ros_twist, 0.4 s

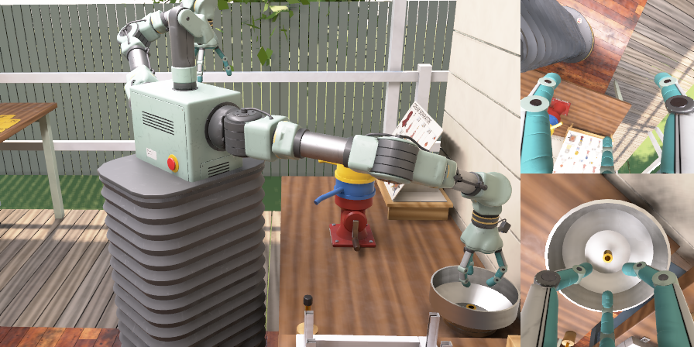R 396 -675 127, 0 0 -100, -64 -77 0, 51, tips 0 -33 147, 29 17 146, -29 17 146. L 340 327 511, 0 0 -100, -13 99 0, 142, tips 0 82 147, 70 -40 147, -71 -41 147. Base. Camera -776 -1172 861, 63 69 -36, 74 -68 -1

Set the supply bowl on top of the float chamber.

right_twist: {linear: {x: 0.001, y: 0.003, z: -0.065}, angular: {x: 0.00, y: 0.00, z: 0.00}}
right_gripper: {position: 0.043}
right_thumb: {thumb_x: 0.000, thumb_y: 0.014, thumb_z: 0.000}
right_index: {index_x: -0.009, index_y: -0.005, index_z: 0.000}
right_middle: {middle_x: 0.009, middle_y: -0.007, middle_z: 0.000}
left_twist: {linear: {x: 0.000, y: 0.000, z: 0.000}, angular: {x: 0.00, y: 0.00, z: 0.00}}
left_gripper: {position: 0.142}
left_thumb: {thumb_x: 0.000, thumb_y: 0.000, thumb_z: 0.000}
left_index: {index_x: 0.000, index_y: 0.000, index_z: 0.000}
left_middle: {middle_x: 0.000, middle_y: 0.000, middle_z: 0.000}
cmd_vel: {linear: {x: 0.000, y: 0.000}, angular: {z: 0.000}}
